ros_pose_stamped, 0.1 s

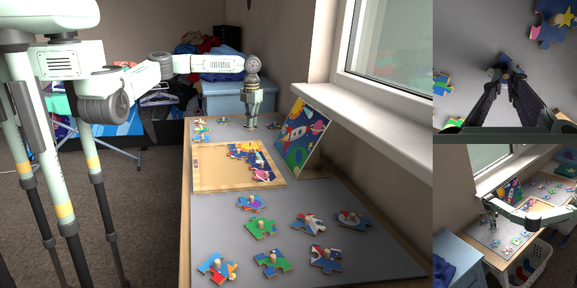R 730 313 37, 0 0 -100, 62 -78 0, 9. Base. Camera 472 -826 452, 9 91 -41, 99 -11 -3
pose: {position: {x: 0.7305, y: 0.3133, z: 0.0374}, orientation: {x: 0.945, y: 0.328, z: -0.001, w: 0.000}}
gripper: {position: 0.0094}
base: {forward: 0.0000, left: 0.0000, turn_left: 0.000}

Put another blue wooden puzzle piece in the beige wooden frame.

pose: {position: {x: 0.7305, y: 0.3133, z: 0.0465}, orientation: {x: 0.945, y: 0.328, z: -0.001, w: 0.000}}
gripper: {position: 0.0067}
base: {forward: 0.0001, left: 0.0001, turn_left: 0.000}
